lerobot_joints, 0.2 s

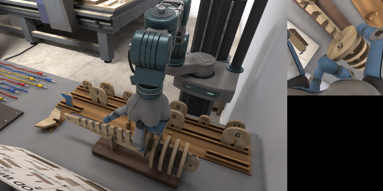R joints 43 -55 36 63 0 80 -84, 648 -11 159, 2 0 -100, -10 99 0, 84, tips 0 -126 136, 73 0 158, 0 -23 98, -32 0 160. Torso joints 583. Base. Camera 950 130 578, -69 -35 -63, -47 88 3
{"j1.pos": 43.0, "j2.pos": -55.4, "j3.pos": 35.9, "j4.pos": 63.1, "j5.pos": 0.1, "j6.pos": 79.7, "j7.pos": -83.6, "grip.pos": 52, "thumb_x.pos": 0.0, "thumb_y.pos": -125.8, "thumb_z.pos": 135.9, "index_x.pos": 73.0, "index_y.pos": 0.0, "index_z.pos": 157.9, "middle_x.pos": 0.0, "middle_y.pos": -23.3, "middle_z.pos": 98.4, "ring_x.pos": -31.5, "ring_y.pos": 0.0, "ring_z.pos": 160.3, "t1.pos": 583.3, "forward.pos": 0.0, "left.pos": 0.0, "turn_left.pos": 0.0}

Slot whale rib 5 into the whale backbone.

{"j1.pos": 44.2, "j2.pos": -56.8, "j3.pos": 36.9, "j4.pos": 65.6, "j5.pos": -0.1, "j6.pos": 76.1, "j7.pos": -83.1, "grip.pos": 52, "thumb_x.pos": 0.0, "thumb_y.pos": -126.0, "thumb_z.pos": 135.7, "index_x.pos": 57.7, "index_y.pos": 0.0, "index_z.pos": 159.0, "middle_x.pos": 0.0, "middle_y.pos": -23.7, "middle_z.pos": 98.9, "ring_x.pos": -19.7, "ring_y.pos": 0.0, "ring_z.pos": 156.6, "t1.pos": 583.3, "forward.pos": 0.0, "left.pos": 0.0, "turn_left.pos": 0.0}
